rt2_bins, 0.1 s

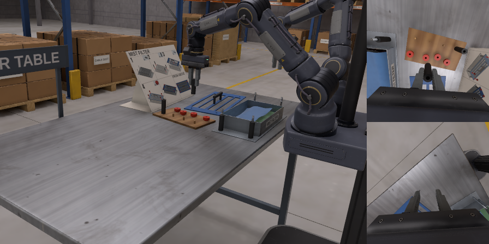R 389 -414 192, 0 0 -100, -82 57 0, 38. L 576 138 163, 0 0 -100, 100 0 0, 19. Base. Camera -144 1409 491, 49 -81 -33, -85 -53 5

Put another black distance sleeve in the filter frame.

0 128 128 128 128 128 128 167 119 119 130 128 128 128 234 128 128 128
